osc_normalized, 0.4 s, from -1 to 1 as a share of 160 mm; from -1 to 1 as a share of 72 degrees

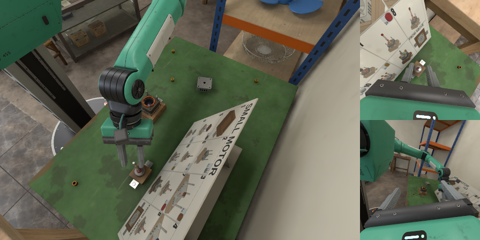R 323 -310 329, 14 99 -7, 90 -10 42, 110. L 608 -115 132, 25 -44 -86, -86 -50 0, 34. Base. Camera 795 -177 617, -27 42 -87, 84 54 0

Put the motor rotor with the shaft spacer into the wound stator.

[0.000, 0.000, 0.000, 0.000, 0.000, 0.000, -1.00, -0.001, -0.001, -0.132, 0.000, 0.000, 0.000, 0.38, 0.000, 0.000, 0.000]
